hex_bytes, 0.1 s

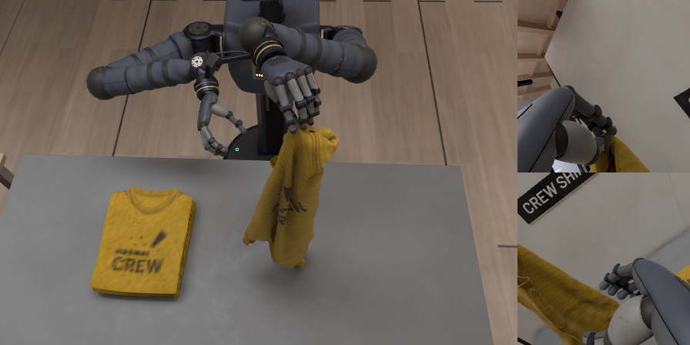R -104 948 615, 74 34 -58, -62 0 -79, 60, tips 15 10 125, 21 84 125, 4 84 125, -12 85 122, -28 87 109. L 40 648 447, 32 50 -80, -19 87 46, 0, tips 12 -43 123, 24 -52 126, 4 -56 125, -12 -49 122, -28 -50 109. Base. Camera 2179, -3 88 48, 100 4 0

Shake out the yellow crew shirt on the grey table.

80080080080080080060B800800800800800800800800800800800800800800800800800800800800800FFF800800800800800800800800800800800800800800800800800800
